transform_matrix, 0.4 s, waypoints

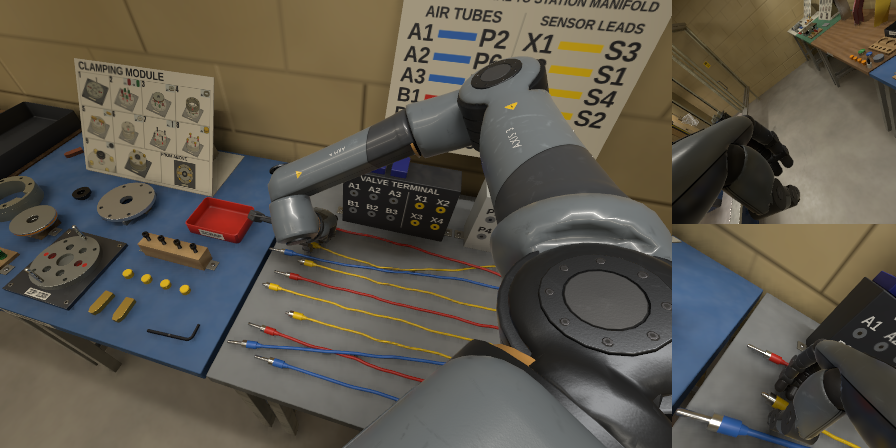R 536 -276 17, 8 3 -100, 47 -88 1, 21, tips 17 28 123, 25 66 124, 6 66 124, -13 40 66. L 246 524 510, 0 1 -100, -68 -73 -1, 22, tips 16 -28 124, 25 -66 124, 6 -66 124, -13 -40 66. Base. Head -35 48. Camera 115 -45 612, 55 -38 -74, -57 -82 0
right matrix: 0.878 0.473 0.077 0.536 0.472 -0.881 0.034 -0.276 0.084 0.006 -0.996 0.017; gripper: 0.021; thumb: 0.017 0.028 0.123; index: 0.025 0.066 0.124; middle: 0.006 0.066 0.124; ring: -0.013 0.040 0.066
left matrix: 0.729 -0.684 0.004 0.246 -0.684 -0.729 0.013 0.524 -0.006 -0.012 -1.000 0.510; gripper: 0.022; thumb: 0.016 -0.028 0.124; index: 0.025 -0.066 0.124; middle: 0.006 -0.066 0.124; ring: -0.013 -0.040 0.066
base: 0.000 0.000 0.000
head: -0.610 0.839

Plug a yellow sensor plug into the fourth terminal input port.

right matrix: 0.877 0.474 0.077 0.536 0.472 -0.881 0.037 -0.275 0.086 0.005 -0.996 0.011; gripper: 0.018; thumb: 0.017 0.031 0.123; index: 0.025 0.063 0.124; middle: 0.006 0.063 0.125; ring: -0.013 0.040 0.065
left middle: 0.006 -0.066 0.125
